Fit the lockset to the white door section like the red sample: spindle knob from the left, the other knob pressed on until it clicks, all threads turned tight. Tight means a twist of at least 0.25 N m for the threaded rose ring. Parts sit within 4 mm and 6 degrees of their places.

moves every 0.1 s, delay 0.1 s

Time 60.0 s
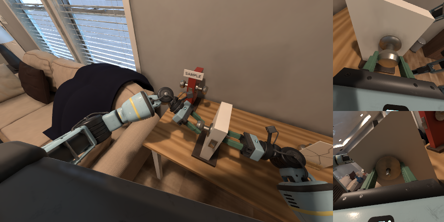C545 R557602316411501545539549578060e611613215 L540605325576548457453494412054e432587310

R502499503450501527500
R502499503450501527500
R502499503449502527500
R502499503449502527500
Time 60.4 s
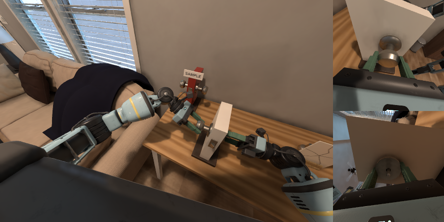C545 R557602316411500545510597520060e618607216 L540605325576548457454494412054e432587310

R502499503449501527500
R502499503449501526500
R502499503449501526500
R503500503448501526500
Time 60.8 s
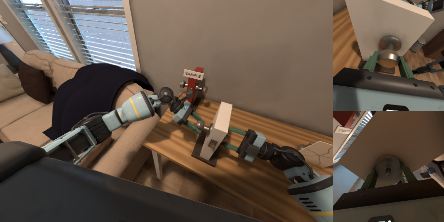C545 R557602316411499545474583450060e624600216 L540605325576548457453495412054e432587310

R502499503448501526500
R502500503448501527500
R502500503448501527500
R502500503449500526500
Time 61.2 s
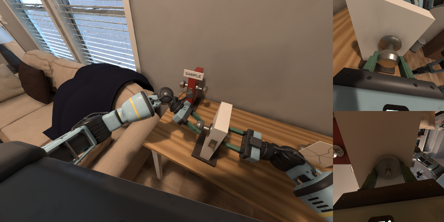C545 R557602316411499546455512412060e630593218 L540605325576548457454494412054e432587310

R502499502449500527500
R502499502449500527500
R502499502450500527500
R502499502450500527500
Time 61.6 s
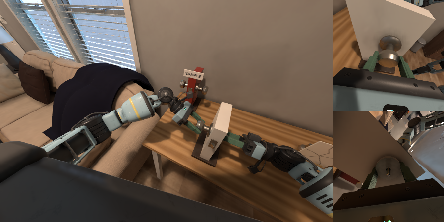C545 R557602316411500546462443427060e634586220 L540605325576548457454494412054e432587310

R502498502459501522500
R502498502476501513500
R502498502489501506500
hold
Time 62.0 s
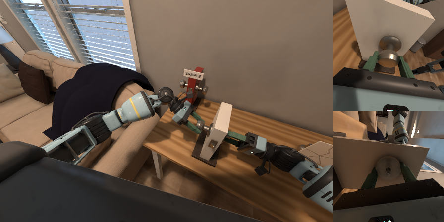C545 R557602316411500545486405473060e636581223 L540605325576548457453495412054e432587310

R502498502498501501500
hold
hold
R502498502499500501517
hold
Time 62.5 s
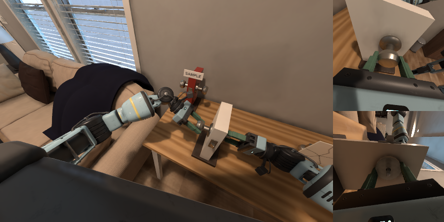C545 R557602316411500545487404475060e636581223 L540605325576548457453495412054e432587310

hold
hold
R500500499511501494500
R500500500531500484500e495512494
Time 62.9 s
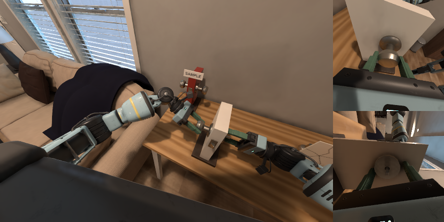C545 R558602317411500545487404475077e636580223 L540605325576548457453495412054e432587310

R500501500545500476500
R500501500549500473500
R500500499549500473500
R500500500549499474500
